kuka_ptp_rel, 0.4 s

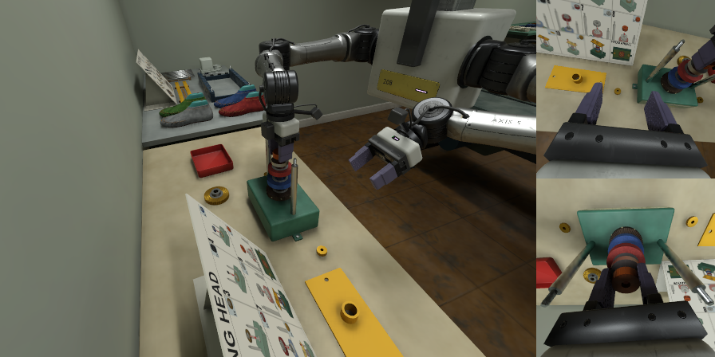R joints 90 12 -89 77 89 -91 66, 577 -3 216, 0 0 -100, 2 100 0, 37. L joints 90 60 -102 138 23 -66 -96, 488 205 238, 82 -17 -54, -20 -98 0, 66. Torso joints 310. Base. Camera 907 493 572, -40 -69 -60, -85 52 -4

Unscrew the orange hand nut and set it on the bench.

R: PTP_REL {A1 0.12, A2 0.13, A3 -0.14, A4 0.23, A5 0.19, A6 0.27, A7 -51.12}
R: GRIP(0.4)
L: PTP_REL {A1 0.03, A2 0.06, A3 -0.01, A4 0.08, A5 0.04, A6 -0.02, A7 -0.02}
